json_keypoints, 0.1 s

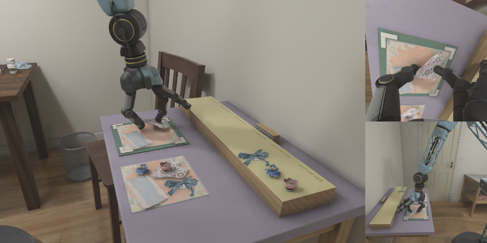R 684 116 38, 15 8 -99, 90 41 17, 37, tips 0 -31 176, 30 124 157, 0 30 178, -30 124 157. Base. Camera 708 -638 373, 10 90 -42, 99 -10 1
{"arm": {"points": [666.2, 106.6, 156.0, 658.6, 103.9, 32.9, 709.7, 127.4, 42.5], "thumb": [0.0, -30.6, 176.2], "index": [30.3, 124.2, 157.0], "middle": [0.0, 29.7, 178.1], "ring": [-30.3, 124.1, 157.2]}, "base": [0.0, 0.0, 0.000]}

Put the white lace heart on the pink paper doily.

{"arm": {"points": [673.1, 109.6, 153.8, 664.2, 105.8, 32.0, 705.1, 124.6, 36.9], "thumb": [0.0, -29.0, 175.8], "index": [30.3, 124.3, 156.9], "middle": [0.0, 28.7, 178.1], "ring": [-30.3, 124.2, 157.1]}}
